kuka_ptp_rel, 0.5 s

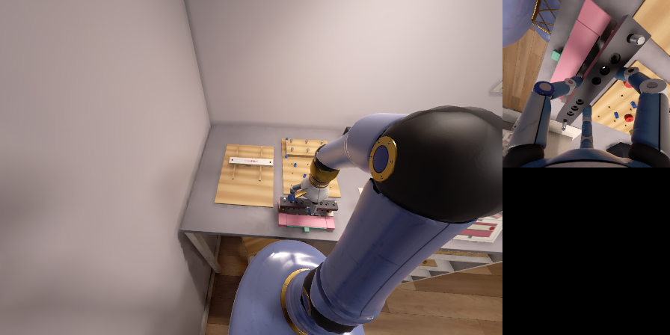R joints -13 6 -17 138 2 37 -7, 349 -19 85, -1 -1 -100, 100 3 -1, 64, tips 0 -16 146, 43 29 146, -43 27 147. Torso joints 595. Base. Head 5 52. Camera 15 157 703, 62 5 -78, 8 -100 0

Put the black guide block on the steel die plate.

PTP_REL {A1 0.97, A2 4.53, A3 0.75, A4 1.17, A5 2.58, A6 -5.31, A7 -2.50}
GRIP(48.2)
